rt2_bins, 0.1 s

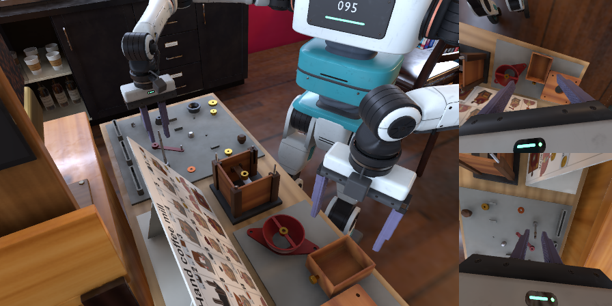R 531 -328 921, 0 0 -100, 91 -41 0, 33. L 533 220 957, 0 0 -100, 0 100 0, 113. Base. Camera 933 272 1455, -57 -48 -66, -62 78 -3

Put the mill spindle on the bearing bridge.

0 128 128 127 128 128 130 255 128 128 128 128 128 128 30 128 128 128
